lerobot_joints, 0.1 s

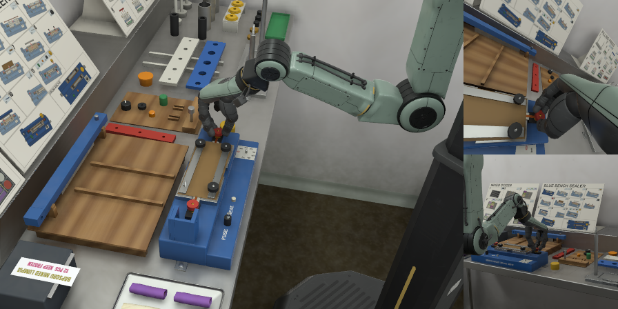R joints -50 -9 121 -20 -81 32, 392 287 91, 0 1 -100, 97 26 0, 11, tips 8 37 147, 30 62 149, 8 72 150, -14 50 69. Torso joints 798. Base. Camera -379 912 855, 57 -50 -65, -63 -77 4
{"j1.pos": -49.6, "j2.pos": -8.6, "j3.pos": 121.1, "j4.pos": -19.9, "j5.pos": -80.8, "j6.pos": 32.3, "grip.pos": 9, "thumb_x.pos": 7.8, "thumb_y.pos": 37.2, "thumb_z.pos": 146.7, "index_x.pos": 30.3, "index_y.pos": 62.3, "index_z.pos": 148.8, "middle_x.pos": 7.9, "middle_y.pos": 71.5, "middle_z.pos": 149.7, "ring_x.pos": -13.8, "ring_y.pos": 50.0, "ring_z.pos": 69.0, "t1.pos": 798.3, "forward.pos": 0.0, "left.pos": 0.0, "turn_left.pos": 0.0}

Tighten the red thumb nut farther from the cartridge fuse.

{"j1.pos": -53.8, "j2.pos": -6.2, "j3.pos": 119.0, "j4.pos": -28.6, "j5.pos": -88.4, "j6.pos": 46.9, "grip.pos": 0, "thumb_x.pos": 29.3, "thumb_y.pos": 62.7, "thumb_z.pos": 138.6, "index_x.pos": 27.8, "index_y.pos": 53.4, "index_z.pos": 144.7, "middle_x.pos": 6.9, "middle_y.pos": 56.1, "middle_z.pos": 142.6, "ring_x.pos": -13.8, "ring_y.pos": 51.3, "ring_z.pos": 67.5, "t1.pos": 798.4, "forward.pos": 0.1, "left.pos": 0.0, "turn_left.pos": 0.0}
